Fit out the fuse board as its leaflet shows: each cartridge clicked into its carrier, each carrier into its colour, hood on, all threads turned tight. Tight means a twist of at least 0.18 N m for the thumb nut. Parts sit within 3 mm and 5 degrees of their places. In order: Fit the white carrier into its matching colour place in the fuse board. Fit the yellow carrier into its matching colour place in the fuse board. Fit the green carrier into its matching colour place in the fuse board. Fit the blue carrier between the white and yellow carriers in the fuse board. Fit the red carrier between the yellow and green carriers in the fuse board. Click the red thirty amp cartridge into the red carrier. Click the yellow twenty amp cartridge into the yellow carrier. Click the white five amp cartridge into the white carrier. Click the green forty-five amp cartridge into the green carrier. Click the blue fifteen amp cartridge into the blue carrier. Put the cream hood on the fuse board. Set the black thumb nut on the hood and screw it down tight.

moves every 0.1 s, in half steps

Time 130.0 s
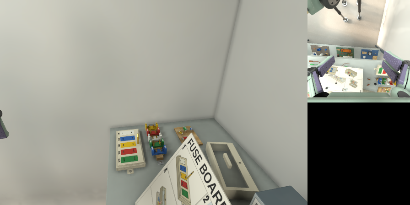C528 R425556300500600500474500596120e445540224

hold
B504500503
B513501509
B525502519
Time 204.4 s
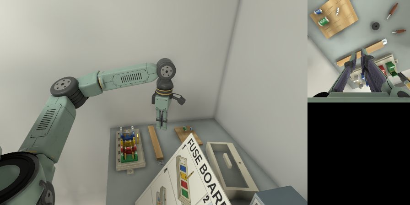C528 R514604399499600499468499405012e425563387

R612502526502540499500
R609502525502540499500
R605502523502540496500
R595504522502538496500
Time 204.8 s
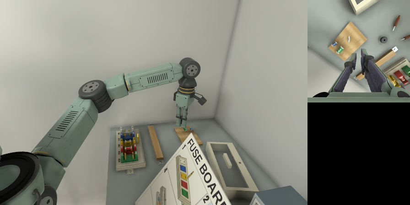C528 R537604404500600499443499418012e449565385

R574514518502530499500
R552526513502520499500
R533540508
R518552506
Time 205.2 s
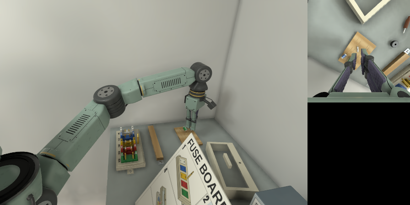C528 R547611406499600499433499426012e462569382

R507550503
R501542502502500499500
R498524501
hold
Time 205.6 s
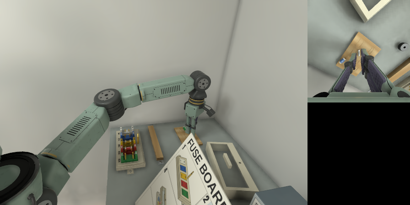C528 R547618406500600500433500426012e461573384

hold
hold
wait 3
R502508499
R502516499
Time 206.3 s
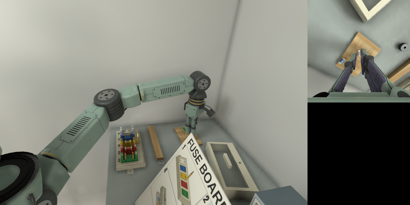C528 R547618406500600500433500426012e461573384

R500522500500498500500
R500522500500496500500
R500522500
R500518500500498500500
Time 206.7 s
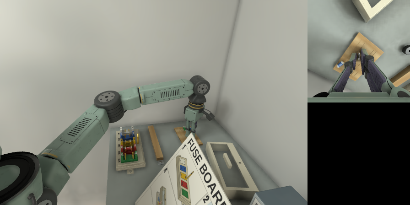C528 R547623406500600500434500425012e461575384

R498510501
hold
hold
R500500500500500500488
hold
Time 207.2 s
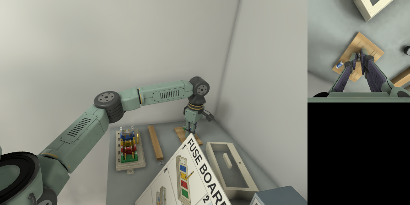C528 R547624406500600500435500424012e460576385

hold
hold
hold
hold
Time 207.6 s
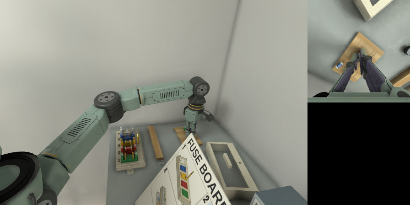C528 R547624406500600500435500424005e460576385

hold
hold
R500486500
R500468500
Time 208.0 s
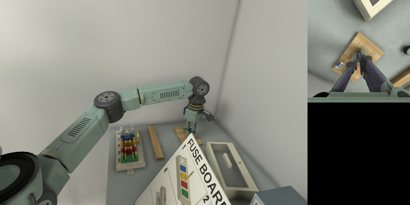C528 R547623406500600500435500424005e460575385

R498438501
R493418500
R477420500500496500500
R459438502500492500500
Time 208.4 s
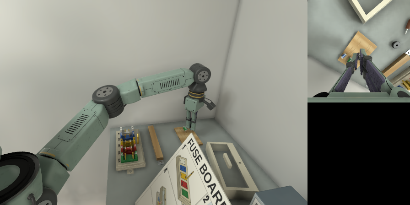C528 R546610406500600500435500424005e460568383

R441460503500480500500
R428482504498470501500
R414494505498466501500
R403500505498466501500
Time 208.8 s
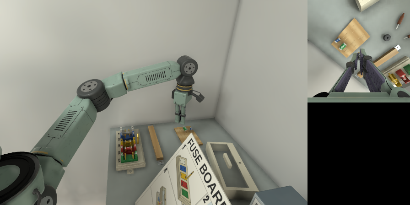C528 R530603407500600501451501413005e445565386

R396500507498464501500
R394500506498464501500
R394502506498464501500
R394502506498464501500
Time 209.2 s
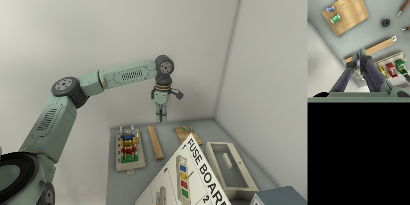C528 R508603408501600501474501403005e423563387

R396500507498464501500
R396500507498464501500
R395500505498466501500
R398502506498466501500
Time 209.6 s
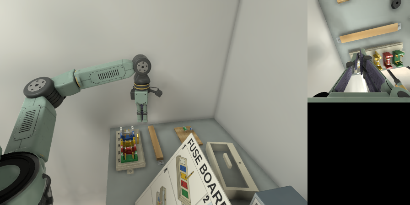C528 R487603409501600501500501400005e402563383

R414504505498468501500
R432512504498472501500
R457526503498484501500
R475542501
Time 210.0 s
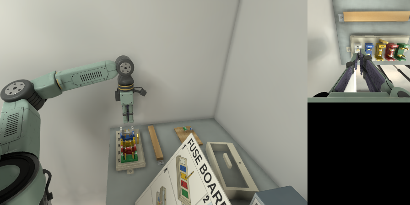C528 R472605410501600500518500402005e390564378

R489546502
R497536502
R500518500
hold
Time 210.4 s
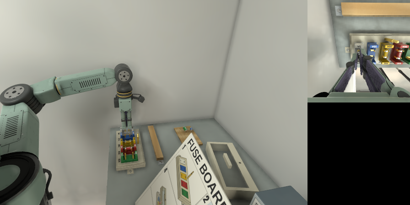C528 R471613410500600500519500402005e387568378

R500500500
hold
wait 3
R500502500
R500504500
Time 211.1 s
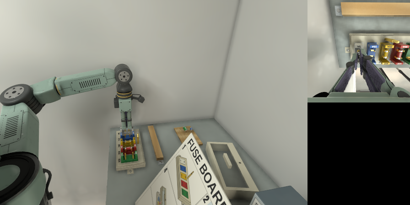C528 R471613410500600500519500402005e387568378

R500508500501502502500
R500512500
R500514500
R498514501
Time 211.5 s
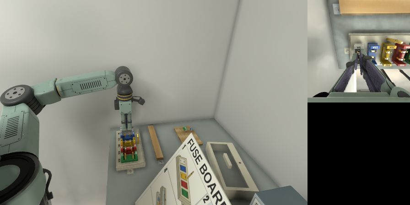C528 R471616410499600500518500402005e387568378

hold
R500504500
hold
hold
R500500500500500500510
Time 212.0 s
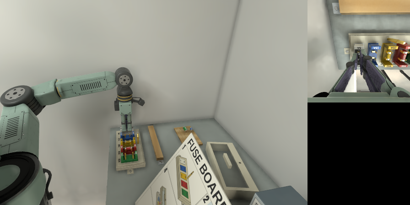C528 R471617410499600500518500402005e387569378

R500500500500500500504
hold
hold
R500498500
R500494500
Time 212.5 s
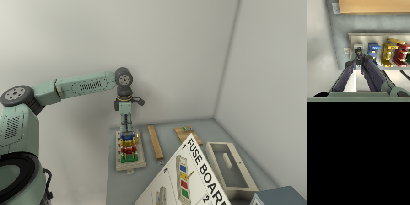C528 R470616410499600500518500402010e387569378

R500490500500500500490
R500492500
hold
hold
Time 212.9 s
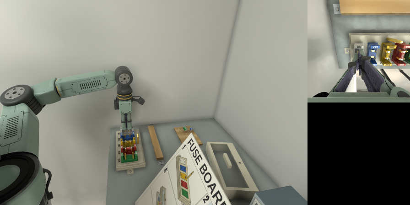C528 R470615410499600500518500402000e387568378

hold
R500506500
R500514500
R500518500
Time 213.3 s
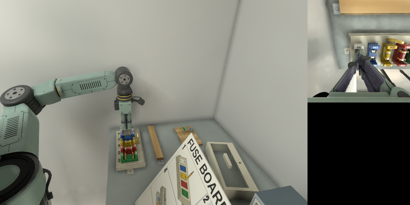C528 R471616410500600500518500402000e387569378

R500516500
R500516500
hold
hold
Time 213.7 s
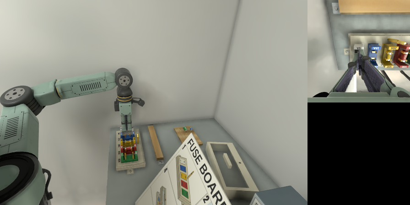C528 R471617410500600501518501402000e387569379

R500496500
R503476501500500500514
R514444503
R530424503500504500500
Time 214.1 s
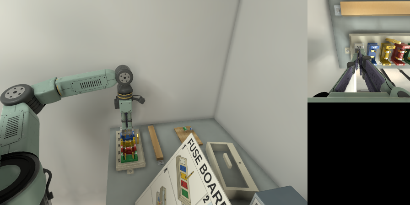C528 R472612410500600501518501402006e388567378

R553444506500526500500
R572476510500552500500
R592496512498566501500
R602500513500566500500
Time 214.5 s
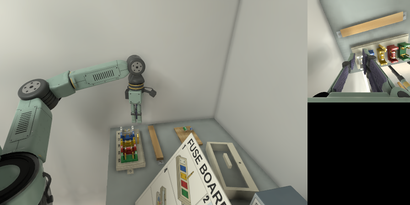C528 R483604412500600500493500400020e403565384

R606500513500564500500
R607500514502564499500
R612502514502566499500
R606502513502564499500
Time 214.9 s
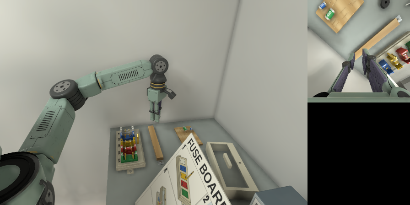C528 R506604415500600499448499415020e426567388

R606500513502564499500
R610500515502566499500
R604502514502566499500
R594504513501562497500
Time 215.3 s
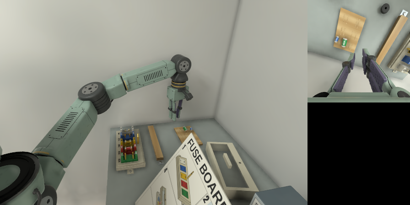C528 R531604418499600499412499453020e451568386

R573510509501548497500
R549520508502532499500
R529536506
R516548504502504499500
